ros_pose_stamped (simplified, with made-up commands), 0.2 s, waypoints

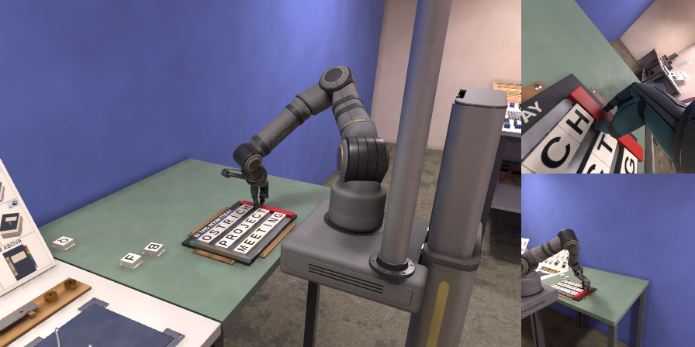R 388 -130 29, -1 0 -100, 1 -100 0, 9, tips 13 23 104, 13 53 105, 6 37 55. Base. Camera -151 935 587, 42 -83 -35, -89 -46 3
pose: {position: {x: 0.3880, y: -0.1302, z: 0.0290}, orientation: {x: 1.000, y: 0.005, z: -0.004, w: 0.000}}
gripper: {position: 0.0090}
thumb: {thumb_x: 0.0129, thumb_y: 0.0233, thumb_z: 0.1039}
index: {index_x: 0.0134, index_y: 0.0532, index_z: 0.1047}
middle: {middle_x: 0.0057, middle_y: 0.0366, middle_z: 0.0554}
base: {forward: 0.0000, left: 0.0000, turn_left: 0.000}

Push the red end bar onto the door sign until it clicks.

pose: {position: {x: 0.3869, y: -0.1303, z: 0.0278}, orientation: {x: 1.000, y: 0.005, z: -0.004, w: 0.000}}
gripper: {position: 0.0000}
thumb: {thumb_x: 0.0129, thumb_y: 0.0223, thumb_z: 0.1039}
index: {index_x: 0.0134, index_y: 0.0542, index_z: 0.1047}
middle: {middle_x: 0.0057, middle_y: 0.0366, middle_z: 0.0568}
